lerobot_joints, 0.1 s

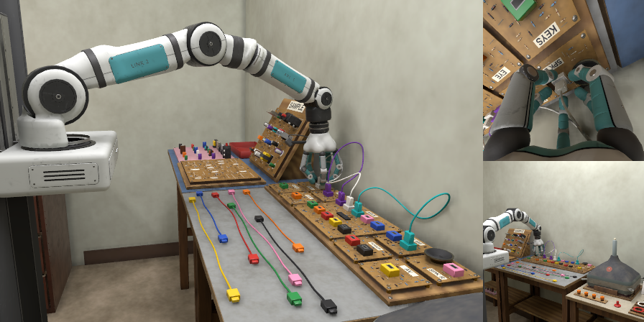R joints -17 65 50 -2 59 16, 774 206 51, 9 0 -100, 100 2 9, 42, tips 0 -29 147, 26 -10 146, 17 23 146, -17 24 147, -28 -9 146. Torso joints 622. Base. Camera 237 -888 373, 24 95 -22, 97 -24 0
{"j1.pos": -16.6, "j2.pos": 65.2, "j3.pos": 50.4, "j4.pos": -1.8, "j5.pos": 59.1, "j6.pos": 16.4, "grip.pos": 27, "thumb_x.pos": 0.0, "thumb_y.pos": -29.3, "thumb_z.pos": 146.5, "index_x.pos": 26.3, "index_y.pos": -9.9, "index_z.pos": 145.9, "middle_x.pos": 16.9, "middle_y.pos": 23.5, "middle_z.pos": 146.3, "ring_x.pos": -17.2, "ring_y.pos": 23.8, "ring_z.pos": 146.9, "little_x.pos": -27.8, "little_y.pos": -9.4, "little_z.pos": 146.5, "t1.pos": 622.4, "forward.pos": 0.0, "left.pos": 0.0, "turn_left.pos": 0.0}

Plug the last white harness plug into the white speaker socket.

{"j1.pos": -16.6, "j2.pos": 64.3, "j3.pos": 50.9, "j4.pos": -2.0, "j5.pos": 59.5, "j6.pos": 16.5, "grip.pos": 27, "thumb_x.pos": 0.0, "thumb_y.pos": -29.2, "thumb_z.pos": 146.6, "index_x.pos": 29.2, "index_y.pos": -9.7, "index_z.pos": 147.7, "middle_x.pos": 16.7, "middle_y.pos": 23.4, "middle_z.pos": 146.8, "ring_x.pos": -17.0, "ring_y.pos": 23.8, "ring_z.pos": 147.0, "little_x.pos": -27.6, "little_y.pos": -9.5, "little_z.pos": 146.5, "t1.pos": 622.3, "forward.pos": 0.0, "left.pos": 0.0, "turn_left.pos": 0.0}
